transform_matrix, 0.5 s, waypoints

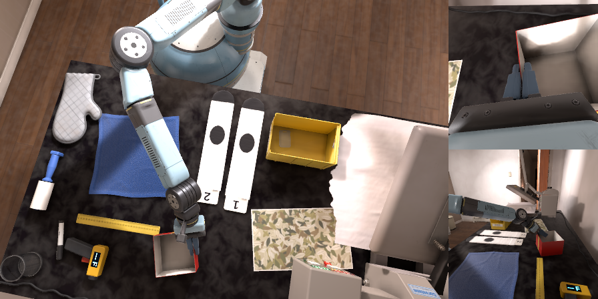R 172 -943 84, 24 -74 -63, -95 -31 0, 7. Camera 252 -818 1106, -4 22 -97, 98 19 0
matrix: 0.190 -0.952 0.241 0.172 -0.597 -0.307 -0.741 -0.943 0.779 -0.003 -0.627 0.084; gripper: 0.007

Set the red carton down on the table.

matrix: 0.189 -0.952 0.242 0.173 -0.590 -0.307 -0.746 -0.943 0.785 -0.002 -0.620 0.073; gripper: 0.019
